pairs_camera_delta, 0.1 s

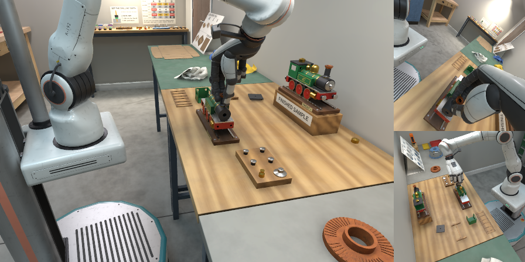R 81 -101 751, -1 88 48, -35 -46 82, 10, tips 21 51 177, 34 82 178, 9 81 178, -14 57 94, -30 55 85. Base. Camera 1260, 1 -88 -48

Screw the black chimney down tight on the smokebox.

position x=+0 y=+0 z=-1 rotation rx=+0.0 ry=+0.8 rz=+0.5 grip=-3 thumb thumb_x=+0 thumb_y=+2 thumb_z=-1 index index_x=-1 index_y=-2 index_z=-1 middle middle_x=+0 middle_y=-1 middle_z=-1 ring ring_x=+0 ring_y=-1 ring_z=-1 little little_x=+0 little_y=+0 little_z=+0 | base forward=+0 left=+0 turn_left=+0.0
